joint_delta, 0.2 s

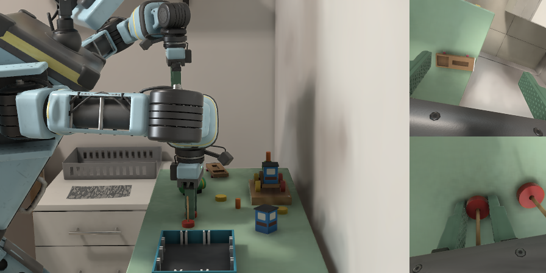R joints 127 35 -105 121 -94 77 -82, 416 -122 13, -1 0 -100, -21 -98 0, 27. L joints 154 62 -96 121 114 -101 61, 411 283 236, 0 0 -100, 0 100 0, 110. Torso joints 309. Base. Camera 307 -1586 509, 10 97 -21, 99 -10 -2

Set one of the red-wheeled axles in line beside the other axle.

R511504511502516510506494
